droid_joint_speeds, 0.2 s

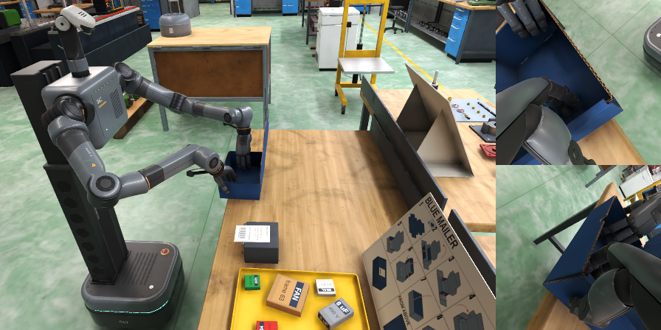R joints 36 46 -51 103 61 -54 -39, 571 -86 42, 30 -12 -95, 9 99 -9, 16, tips 16 41 121, 26 74 124, 6 73 123, -15 72 121. L joints 43 31 -38 78 61 -84 -56, 611 167 37, 6 37 -93, 0 93 37, 80, tips 17 2 124, 28 -94 125, 6 -95 124, -17 -95 121. Torso joints 675. Base. Camera 764 -1159 843, -8 84 -53, 100 8 -4

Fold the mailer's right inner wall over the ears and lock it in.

[0.00, 0.01, 0.01, 0.00, 0.01, 0.00, -0.01, 1.00, 0.000, 0.000, 0.000, 0.000, 0.000, 0.000, 0.000, 0.000, 0.000, 0.000, 0.012, -0.001, 0.00, 0.00, 0.00, 0.00, 0.00, 0.00, 0.00, 0.07, 0.000, 0.000, 0.000, 0.000, 0.000, 0.000, 0.000, 0.000, 0.000, 0.000, 0.000, 0.000, 0.000, 0.000, 0.000, 0.00]
